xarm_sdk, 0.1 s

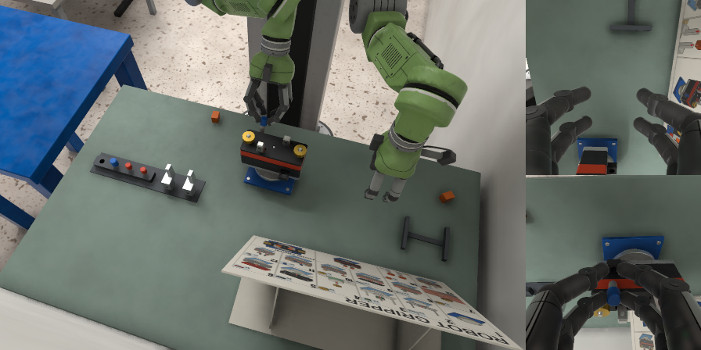R 327 50 929, 39 0 -92, 0 100 0, 8, tips 19 -12 147, 18 12 147, -18 14 147, -18 -13 147. L 434 325 950, 0 0 -100, 100 0 0, 48, tips 18 32 147, 18 -32 147, -18 -32 147, -18 32 147. Base. Camera 834 206 1603, -46 -15 -88, -30 95 -1
right.set_servo_cartesian([327.4, 49.8, 929.0, 179.8, 22.9, -179.8])
right.set_gripper_position(51)
right.move_thumb(18.5, -11.6, 146.8)
right.move_index(18.4, 11.9, 146.6)
right.move_middle(-18.4, 13.5, 147.0)
right.move_ring(-18.4, -13.4, 147.1)
left.set_servo_cartesian([434.0, 325.0, 949.8, 179.9, -0.1, 90.2])
left.set_gripper_position(323)
left.move_thumb(18.2, 32.0, 146.9)
left.move_index(18.4, -31.9, 146.7)
left.move_middle(-18.4, -31.8, 146.7)
left.move_ring(-18.4, 31.6, 146.5)
base.move(0.0, 0.0, 0.0)

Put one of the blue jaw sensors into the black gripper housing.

right.set_servo_cartesian([327.1, 50.3, 923.4, 179.8, 22.8, -179.3])
right.set_gripper_position(46)
right.move_thumb(18.5, -11.0, 146.0)
right.move_index(18.4, 11.9, 145.9)
right.move_middle(-18.4, 0.5, 142.0)
right.move_ring(-18.4, 0.6, 141.1)
left.set_servo_cartesian([434.1, 325.1, 949.7, 179.9, -0.1, 90.2])
left.set_gripper_position(324)
left.move_thumb(18.2, 32.1, 146.9)
left.move_index(18.4, -32.0, 146.7)
left.move_ring(-18.4, 31.8, 146.5)
base.move(-0.1, 0.0, 0.0)
